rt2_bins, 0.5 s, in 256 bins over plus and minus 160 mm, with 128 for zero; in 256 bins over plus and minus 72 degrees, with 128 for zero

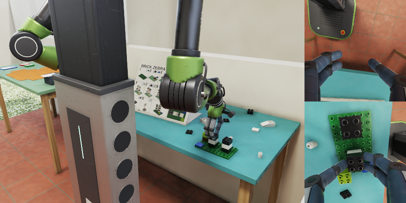R 368 -149 67, -5 0 -100, -100 0 5, 28, tips 0 -22 144, 12 23 147, -12 24 146. L 131 270 137, -1 0 -100, -8 100 0, 50, tips 0 34 145, 12 -33 146, -12 -33 146. Base. Camera -503 -606 581, 68 64 -35, 68 -73 -2

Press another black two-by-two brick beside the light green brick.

0 133 132 154 128 128 127 156 128 119 129 128 136 128 128 136 128 128 128 128 128 128 128 155 128 128 128 128 128 128 128 128 128 128 128 128
